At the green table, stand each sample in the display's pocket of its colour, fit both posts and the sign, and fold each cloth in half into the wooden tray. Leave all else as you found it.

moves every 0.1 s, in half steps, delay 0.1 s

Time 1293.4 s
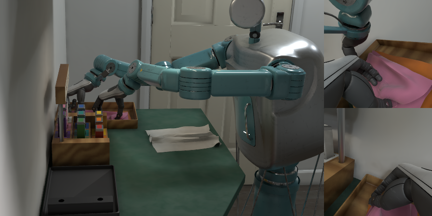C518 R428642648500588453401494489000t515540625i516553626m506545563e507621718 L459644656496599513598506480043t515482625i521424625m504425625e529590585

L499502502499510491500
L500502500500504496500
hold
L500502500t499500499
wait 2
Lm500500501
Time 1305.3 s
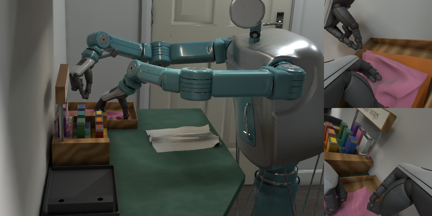C518 R434627662509597479432491427000t514530625i518542622m506545563e502602729 L463644655502599512597501475069t512502624i521422625m504414625e529590584

R502506490499498502500
R503510484500496504500
R504514476500494504500
R506518470502494505500
R505520467501494507500
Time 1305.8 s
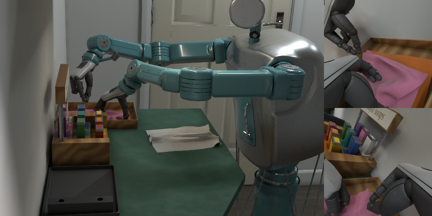C518 R435630658508598479435489425000t514530625i518542622m506545563e502602729 L463644655502599512597501475069t512502624i521422625m504414625e529590584

R505522467501492509500
R505522469502490512500
R503522473502490512500
R501520477502490512500
R498520480502488512500
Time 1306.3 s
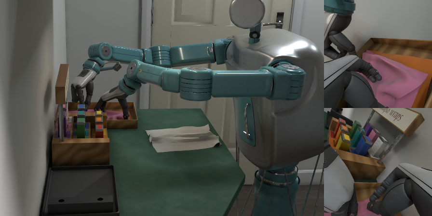C518 R436635650500598481442485420000t514530625i518542622m506545563e502605725 L463644655502599512597501475069t512502624i521422625m504414625e529590584

R496518485502488512500
R494516489502490512500
R495514491502490512500
R494514493502490512500
R492512494502490512500
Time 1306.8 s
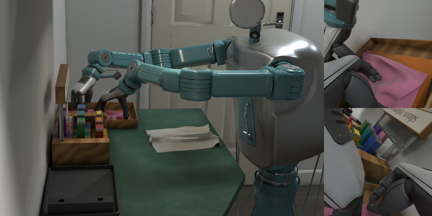C518 R434640646491598483452481414000t514530625i518542622m506545563e503607721 L463644655502599512597501475069t512502624i521422625m504414625e529590584

R491510496502490510500
R493508497501492509500
R494506498501492507500
R494506499501494507500
R494502499500496504500
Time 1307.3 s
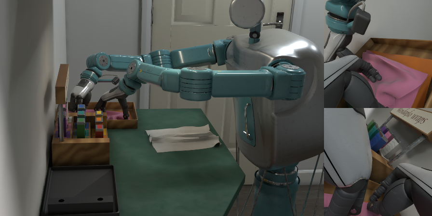C518 R432642646485597483461478410000t514530625i518542622m506545563e503608719 L463644655502599512597501475069t512502624i521422625m504414625e529590584

R496502500
R496502500499498502500
R496506500
R492506499
R490502498
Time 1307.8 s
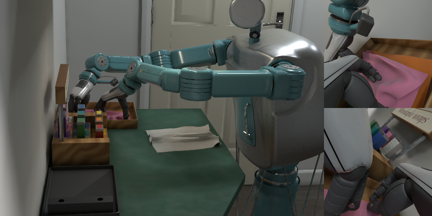C518 R431643646483597482463477410000t514530625i518542622m506545563e503608718 L463644655502599512597501475069t512502624i521422625m504414625e529590584

R487500499
R486500498
R486500498
R486500498
R486500498
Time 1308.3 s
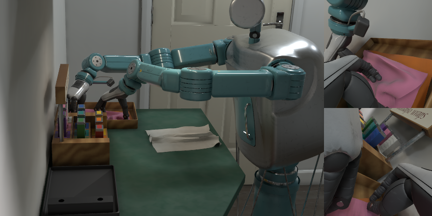C518 R427643645483597482463477410000t514530625i518542622m506545563e503606712 L463644655502599512597501475069t512502624i521422625m504414625e529590584

R488500497
R490500498
Re511460448
R498498499
R501496498e502496496
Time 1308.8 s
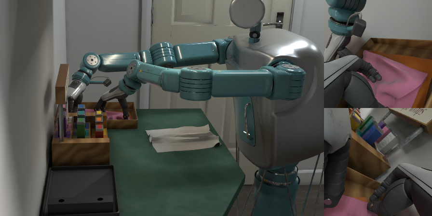C518 R425643645483597482463477410000t514530625i518542622m506545563e505598702 L463644655502599512597501475069t512502624i521422625m504414625e529590584

R497494501e494508513
R497490501e494504513
R499482502e495502517
R502478505e491504527
R502476510e491504531
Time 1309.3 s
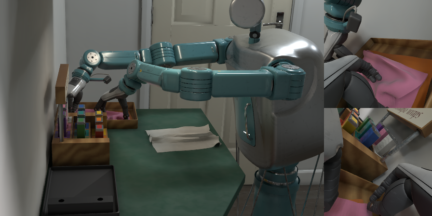C518 R425640645483597482463477410000t514530625i518542622m506545563e505598703 L463644655502599512597501475069t512502624i521422625m504415625e529590584

R502474510e492502529
R502472512e493498527
R502472516
R502476516
R500480515
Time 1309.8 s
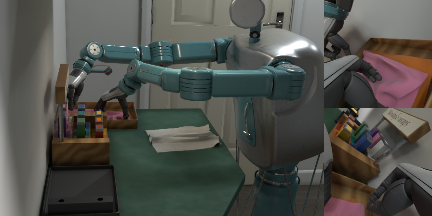C518 R425633648483597482463477410000t514530625i518542622m506545563e503598711 L463644655502599512597501475069t512502624i521422625m504415625e529590584

R499488508
hold
R500500500
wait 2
L500498500
R500500500 L500496500
L500492500
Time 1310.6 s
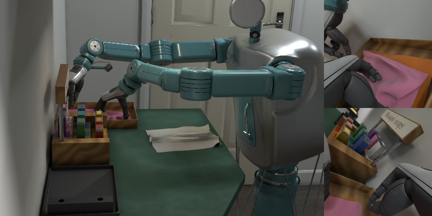C518 R425631650483597482463477410000t514530625i518542622m506545563e502597714 L463644655502599512597501475069t512502624i521422625m504415625e529590584

L500488500
L500484500
L500484500
L500490500
hold
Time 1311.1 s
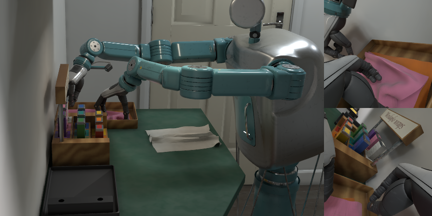C518 R425631650483597482463477410000t514530625i518542622m506545563e502597714 L463641655502599512597501475069t512502624i521422625m504415625e529588584

hold
R501500503 L500496500500502504500t503496500i500505500m500505500
R505500504 L502492501502502510500t503490500m500511500
R508504508501500498500 L503490499503504512500t503489500i500505500m500512500
R510504511501498498500 L504492500503506514500t501489500i500505500m500511500
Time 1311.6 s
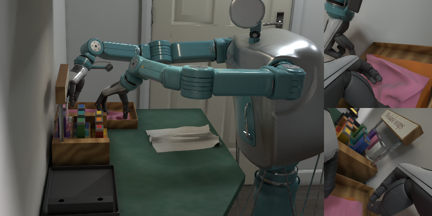C518 R426631650483597482463477410000t514530625i518542622m506545563e502598715 L463640655497599513596506474057t514496625i521426625m504422625e530588583

R512506514499498497500 L504494500504506517500t500488500i500504500m500505500
R513506516500498496500 L504496500504506517500t500489500i500503500m500503500
R515508515 L505498498504506517500t500489500
R517510516502498496500 L504498500504506517500t500498500i500503500m500502500
R514514517502496496500 L503500499504504517500t501493499i500506499m500504500
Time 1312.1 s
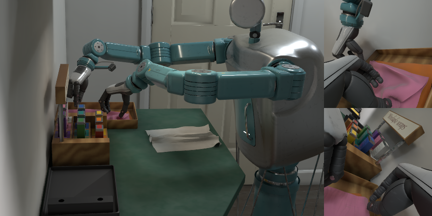C518 R429633654486597483464478409000t514530625i518542622m506545563e502601722 L464638655483597517593521469034t515480625i521431625m504430625e532590577

R514514513500496496500 L503500499503504514500t500496500i500499500m499500500
R511516509500498496500 Lt500492499i500502499m500501500
R509518508500498496500 L502502501t500499500i500497500m500498500
R506520507500496496500 Lt500501500
R506520502502496496500
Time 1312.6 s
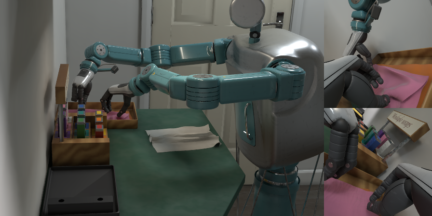C518 R433637657490598482466480408000t514530625i518542622m506545563e502605727 L464638655476595519590529467027t515474624i521433625m504431625e533593574

R504518500502498496500 L500508500
R503518499502498496500 L500514500
R501516498 L500516500
R499514497499498497500 L500512500
R499510497 L500510500e500500500
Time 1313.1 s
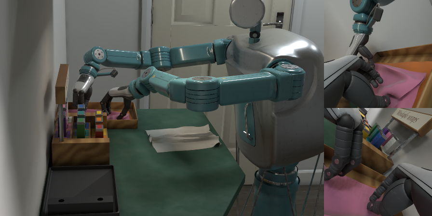C518 R433642657493598483467482407000t514530625i518542622m506545563e502606725 L464641655476595518590529467030t515476624i521431625m504430625e533594574

R501506498 L500508500
L500504500
hold
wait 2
R500502500
L500502500
